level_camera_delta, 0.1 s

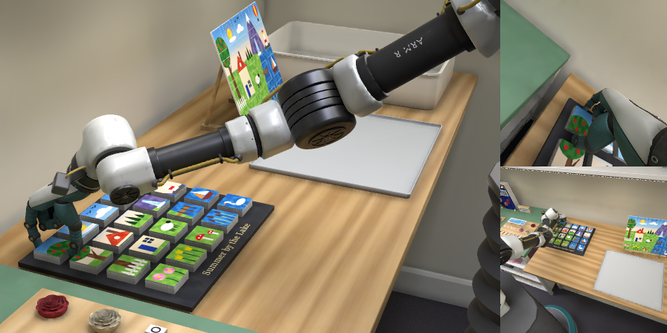R -298 658 1099, 0 100 0, -92 0 38, 33, tips 14 14 124, 15 80 125, 6 44 64, -10 42 57, -22 41 52. Base. Camera 686, 1 42 91, 100 -3 0

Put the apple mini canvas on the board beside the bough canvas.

R500485501500500500501t500499500i500500500m500500501r500500500l501499501 B500500500
